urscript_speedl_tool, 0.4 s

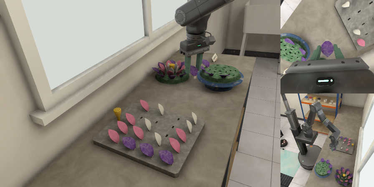R 185 369 810, -3 100 4, -89 -1 -45, 43. Base. Camera 547, -4 50 87, 100 8 0

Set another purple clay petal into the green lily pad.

speedl(in_tool([-0.141, -0.261, 0.007, 0.04, -0.05, 0.62]), a=5)
rq_move(170)
set_base([0.000, 0.000, 0.000])
